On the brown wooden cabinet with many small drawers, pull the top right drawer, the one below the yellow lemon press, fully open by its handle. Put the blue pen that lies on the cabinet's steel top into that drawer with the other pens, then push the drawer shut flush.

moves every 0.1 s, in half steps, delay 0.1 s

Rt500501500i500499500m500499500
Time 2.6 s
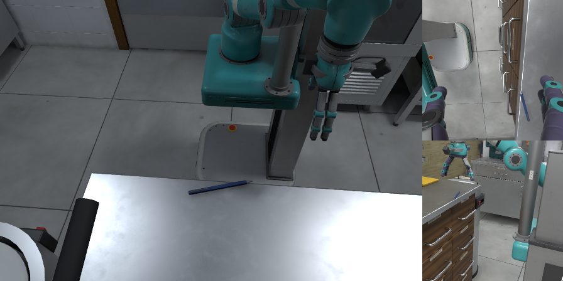C553 R548612350500600500493500400106t500437622i510562623m490562623e535591404

R499504499503506497500t500509500i500491500m500491500
R494512497506516491500t500512500i500488500m500488500e486486506
R487522493508530486500t500511499i500489499m500489499e476486505
R482530490513540481500t500508499i500490499m500490499e469496498
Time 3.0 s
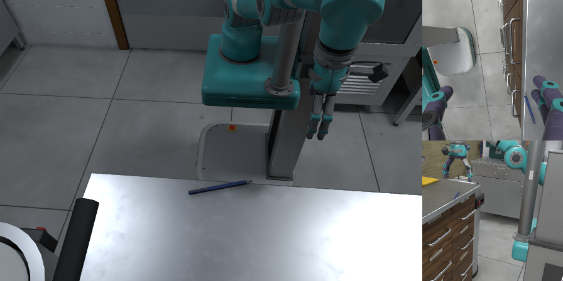C553 R547614349506600503481504402088t500448623i510551624m490551624e533589404

R477532489514546480500t500507500i500489500m500489500e465492499
R473530490512548479500t500506500i500488500m500488500e462480507
R465526496511548480500t500506500i500488500m500488500e458470517
R455526500511548480500t500507500i500488500m500488500
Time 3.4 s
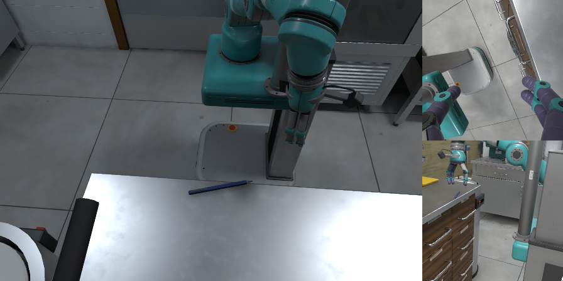C553 R541621348522597508451519415068t500455622i510538623m490538623e525585406

R445526505513548481500t500508500i500488500m500488500
R436526511511548483500t500508500i500488500m500488500
R429528515511548483500t500509500i500488500m500488500
R424528521513550484500t500509500i500495500m500495500
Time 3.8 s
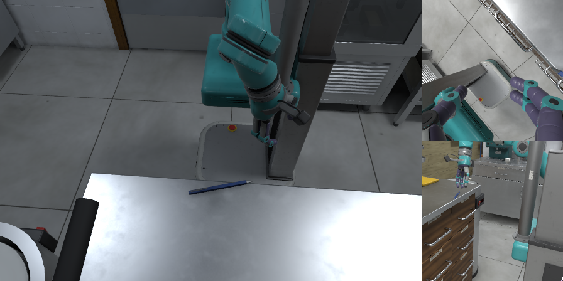C553 R526628350540592505426536444042t500466622i510522623m490522623e515578411

R418530524511550486500t500511500i500495500m500495500
R415532526510550487500t500512500
R417534525510550487500t500503499i500496499m500496499
R421534521513550487500t500509497i500491497m500491497
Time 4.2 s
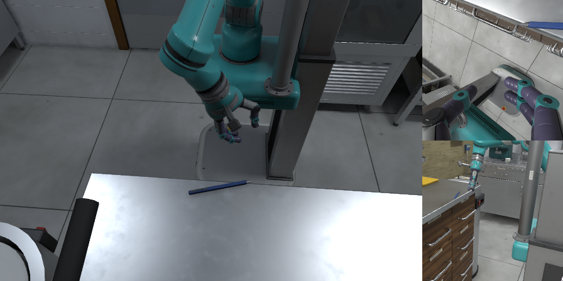C553 R511634354549587497415546473028t500476622i510519623m490519623e504574418

R428536516513550487500t500503500i500499500m500499500
R434536511511550489500t500509498i500496499m500496499
R438538506510552490500t500500501i500504501m500504501
R441538503510552490500t500499501
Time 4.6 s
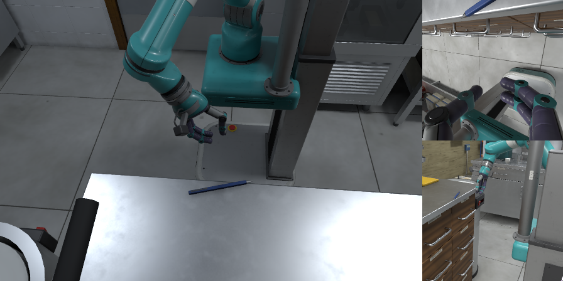C553 R497641357553583485417555509018t500483621i510515622m490515622e496575421

R442538502510550490500
R442538502511550491500i500502501m500502501
R446538501511552491500
R448540499511552491500
